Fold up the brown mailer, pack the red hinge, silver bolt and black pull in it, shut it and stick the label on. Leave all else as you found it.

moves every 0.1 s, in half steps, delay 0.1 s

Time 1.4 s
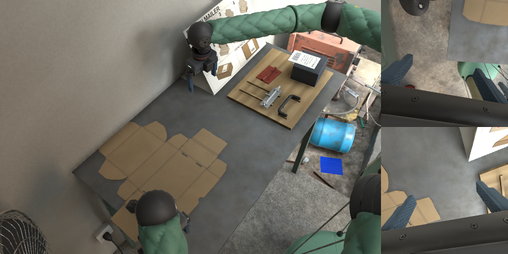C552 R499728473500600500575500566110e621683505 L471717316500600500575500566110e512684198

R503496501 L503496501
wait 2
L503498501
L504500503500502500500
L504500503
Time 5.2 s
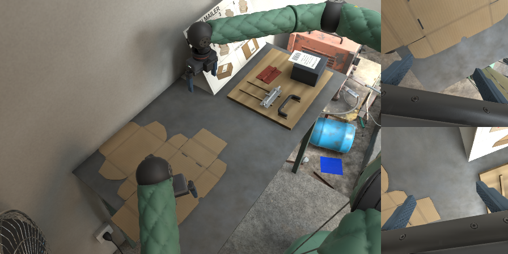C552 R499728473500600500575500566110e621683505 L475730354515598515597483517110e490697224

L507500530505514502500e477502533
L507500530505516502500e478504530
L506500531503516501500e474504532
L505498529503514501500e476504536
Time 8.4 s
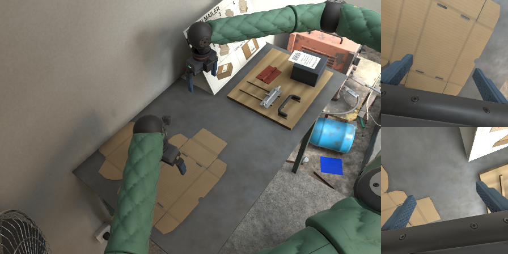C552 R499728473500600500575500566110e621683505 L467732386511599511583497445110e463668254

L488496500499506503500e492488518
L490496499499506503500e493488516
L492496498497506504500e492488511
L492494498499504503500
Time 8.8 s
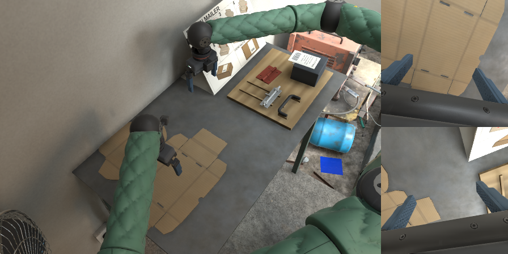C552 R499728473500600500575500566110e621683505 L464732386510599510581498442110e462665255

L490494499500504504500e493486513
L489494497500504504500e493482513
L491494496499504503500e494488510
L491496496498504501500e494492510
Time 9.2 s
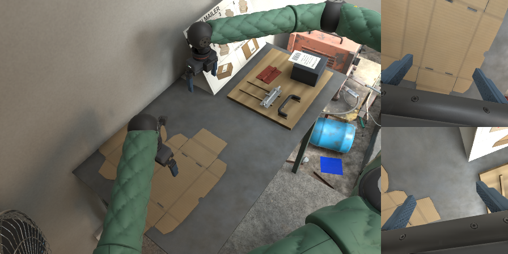C552 R499728473500600500575500566110e621683505 L461731386507599509579500439110e462661255

L491494496499504503500e494492515
L494494497499504503500e495496512
L494496497499504503500e494494515
L494496497e494492515
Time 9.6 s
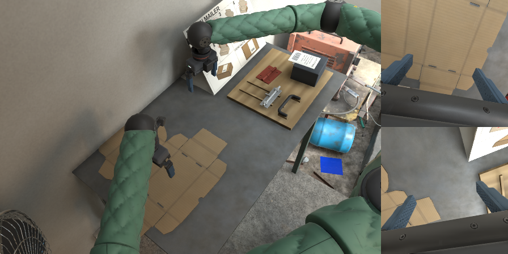C552 R499728473500600500575500566110e621683505 L459731385506599509577500437110e461659255

L494494497499502503500e494494515
L495496496e495496512
L496496497501502502500e496498509
L496494497e496500514
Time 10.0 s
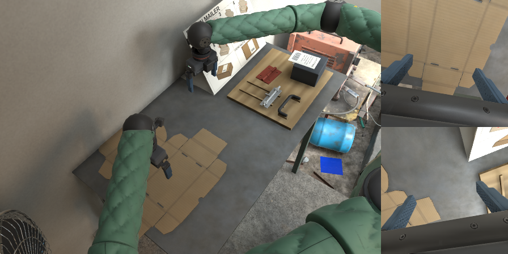C552 R499728473500600500575500566110e621683505 L457731384505600508576501435110e461656255

L498496496498502501500e494498515
L499496498
L500496500
hold
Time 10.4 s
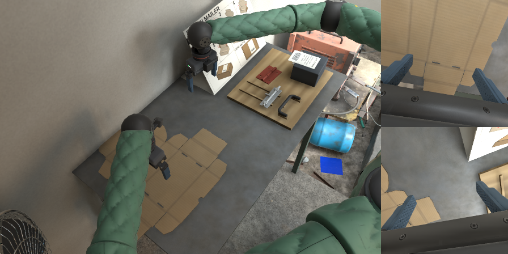C552 R499728473500600500575500566110e621683505 L456731384505600507575501434110e461656255

L501496497
hold
hold
hold
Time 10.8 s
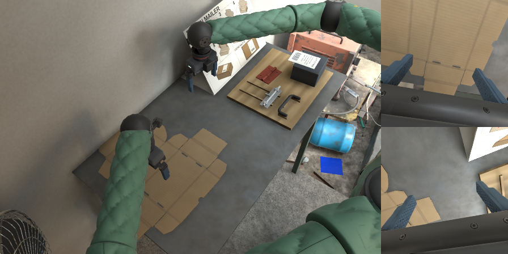C552 R499728473500600500575500566110e621683505 L455731384505600507575501434110e461656255

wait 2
L504494500
hold
L504494500
hold
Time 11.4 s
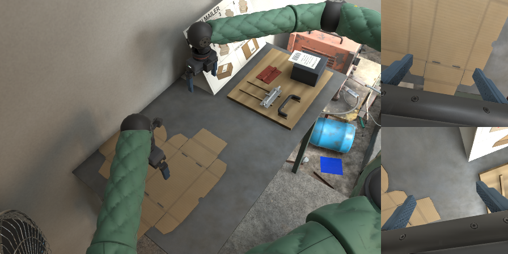C552 R499728473500600500575500566110e621683505 L456730384505600507575501434110e461656255

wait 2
R501500461498484501491 L504500507501502502496
R501504419498468501482 L502504512501502502492
R501506399497462499500 L501506515
R501504402496462500479 L501506515500500500488
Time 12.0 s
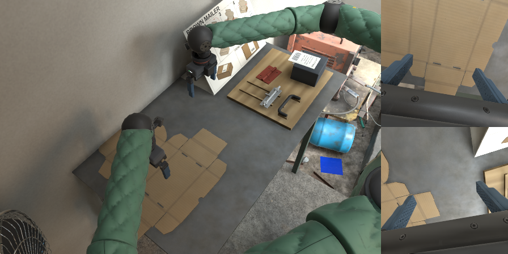C552 R498729463500600499564501577094e617684502 L456731385504600508575502434110e461656257

R500504404496464500500 L502506517
R502506403496462500491 L502506517500500500484
R502504403496462500500e455508472 L503506514
R500504404496462500490 L503506514500500500490e490502531
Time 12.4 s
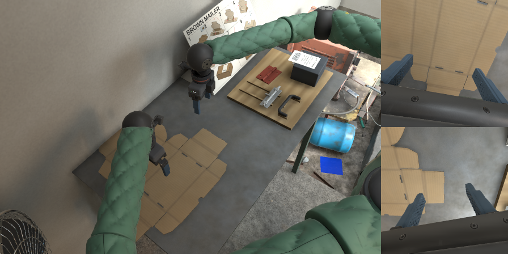C552 R498730444501600496544503590074e612687499 L455733389505600508575502434100e460657260

R499504402496462500500 L503508514
R502506403496464500491 L501506513501500502496
R503506405496464500500 L501510511
R500502404496462500491 L503510510500500500496
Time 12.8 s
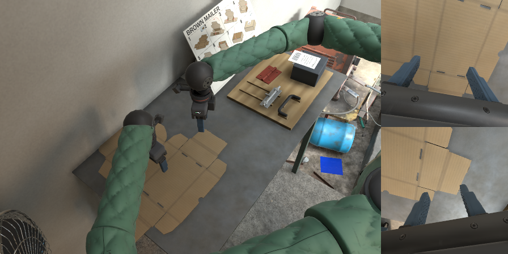C552 R497732421503600494513506599055e601689491 L455736392504600508575502434086e458657264

R500504404496462500500 L503512510
R501504406498464501491 L504512507500500500496
R502506403498462501500 L503514505
R502504403496462500491e448504451 L502514504500500500496
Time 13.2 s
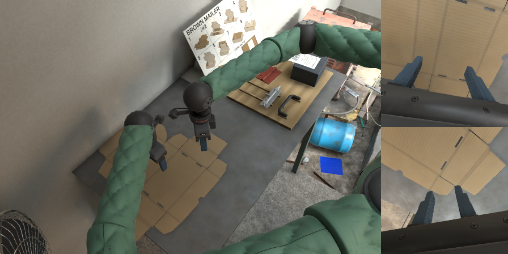C552 R497734400504600493485508599037e591690482 L455739394505600508575502434078e458658266

R502504403496464500500 L504514503
R503504405496464500491 L503514501501500502496
R503506405496462500500 L503514501
R501508406496462500491 L503514501500500500496
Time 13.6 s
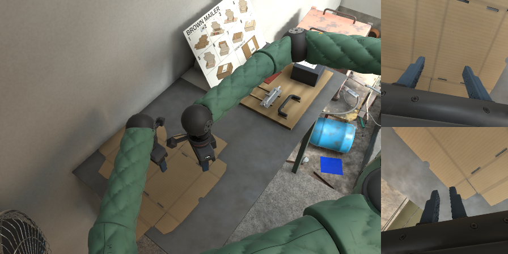C552 R496735380507599491459511591019e581691472 L455743394504600508575502434070e457660267

R503516405496462500500 L503514501
R503530414496462500490 L503516501500500500496
R502552442496464502500 L504514500
R503568469496466502500 L504514500
